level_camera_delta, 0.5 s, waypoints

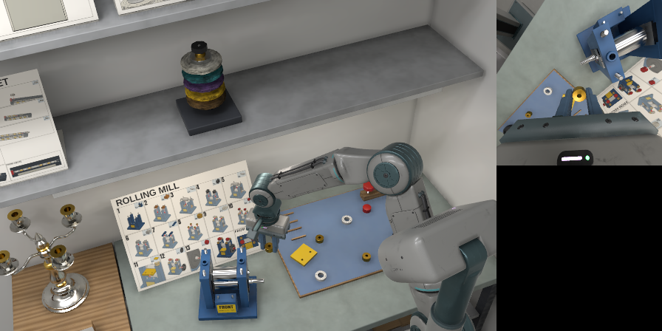R -21 1232 991, 1 100 0, -93 0 36, 25. Base. Camera 1417, -4 68 73, 100 6 0

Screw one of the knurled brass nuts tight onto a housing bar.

R443475501500417500475 B500500500
